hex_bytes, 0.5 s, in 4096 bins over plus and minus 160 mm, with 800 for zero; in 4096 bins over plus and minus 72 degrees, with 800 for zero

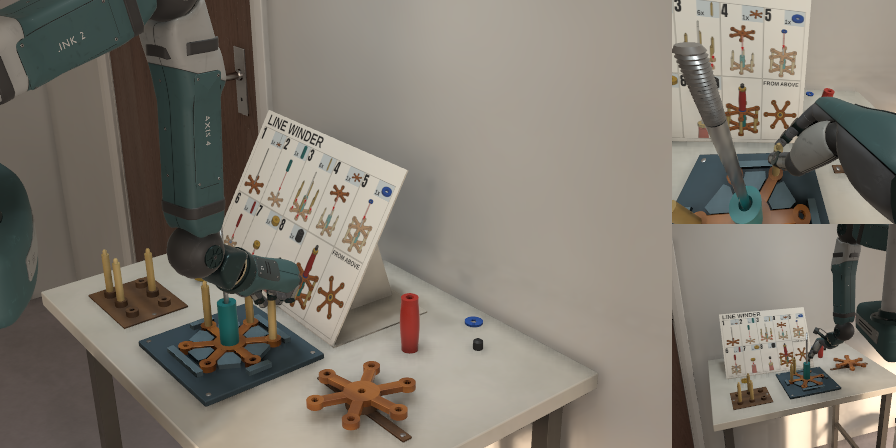R -121 690 1297, -12 82 56, 98 0 22, 1, tips 16 35 124, 17 58 125, 6 45 63. Camera 1538, -1 40 92, 100 3 0

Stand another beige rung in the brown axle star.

800800800800800800EE17EB7458287E98B4829800800800
